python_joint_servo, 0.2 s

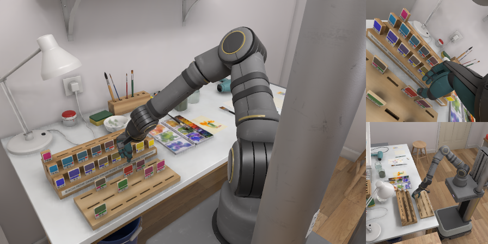R joints 46 49 54 117 -115 31 91, 524 23 92, 0 0 -100, 100 -2 0, 21, tips 13 23 104, 18 56 106, 3 56 106. Torso joints 563. Base. Camera -129 366 634, 64 -59 -49, -67 -75 2
arm.servo_j([0.809, 0.859, 0.950, 2.039, -1.999, 0.535, 1.588])
arm.gripper.move(0.021)
arm.move_thumb(0.013, 0.023, 0.104)
arm.move_index(0.018, 0.056, 0.106)
arm.move_middle(0.003, 0.056, 0.106)
torso.move(0.563)
base.move(0.000, 0.000, 0.000)

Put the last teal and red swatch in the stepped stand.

arm.servo_j([0.817, 0.864, 0.953, 2.083, -2.055, 0.548, 1.635])
arm.move_thumb(0.013, 0.022, 0.104)
base.move(0.000, 0.000, -0.001)
